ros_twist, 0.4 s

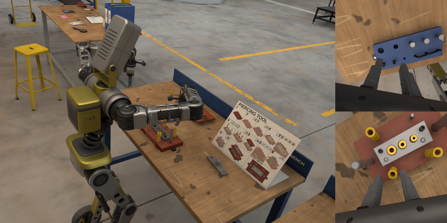R 437 -84 131, -25 7 -97, 28 96 -1, 33. L 375 360 191, 0 0 -100, -50 -86 0, 33. Base. Camera -464 -1156 1032, 53 68 -51, 82 -56 10

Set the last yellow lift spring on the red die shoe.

right_twist: {linear: {x: 0.000, y: 0.000, z: 0.000}, angular: {x: 0.00, y: 0.00, z: 0.00}}
right_gripper: {position: 0.033}
left_twist: {linear: {x: 0.000, y: 0.000, z: 0.000}, angular: {x: 0.00, y: 0.00, z: 0.00}}
left_gripper: {position: 0.033}
cmd_vel: {linear: {x: 0.072, y: 0.000}, angular: {z: -0.016}}
